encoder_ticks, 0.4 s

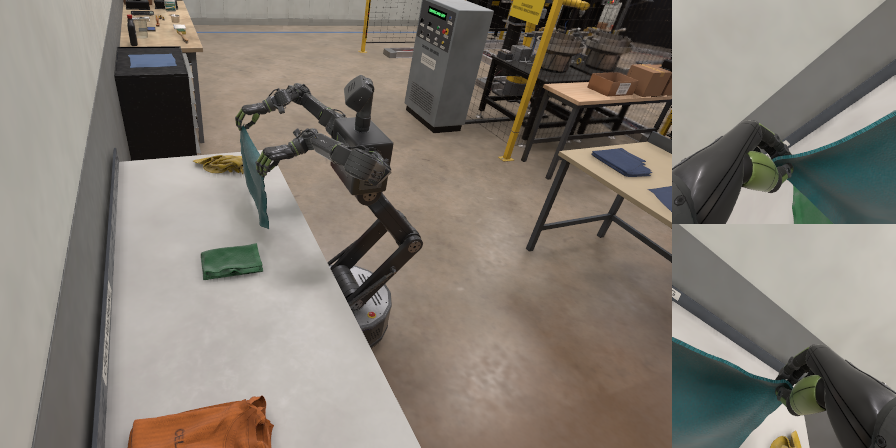R joints 116 72 -89 131 56 -72 65, 479 -261 1144, 46 0 -89, 89 -1 46, 0, tips 15 44 122, 22 58 125, 4 57 124, -13 54 122, -28 56 109. L joints 134 45 -109 131 56 -76 93, 477 135 1143, 46 0 -89, -89 0 -46, 0, tips 15 -42 123, 21 -58 125, 4 -57 125, -12 -52 122, -27 -54 109. Torso joints 385. Base. Camera 802 1637 2001, -32 -75 -58, -94 34 8
3367,2868,1030,3538,2684,1231,2788,0,15,44,122,22,58,125,4,57,124,-13,54,122,-28,56,109,3568,2564,805,3538,2680,1188,3101,0,15,-42,123,21,-58,125,4,-57,125,-12,-52,122,-27,-54,109,385,0,0,2048

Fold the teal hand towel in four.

3310,2902,1007,3544,2649,1273,2783,0,18,59,116,21,48,121,4,53,122,-13,54,122,-28,56,109,3510,2548,789,3544,2648,1186,3134,0,17,-60,115,20,-45,121,4,-51,122,-12,-52,122,-27,-54,109,385,0,0,2048
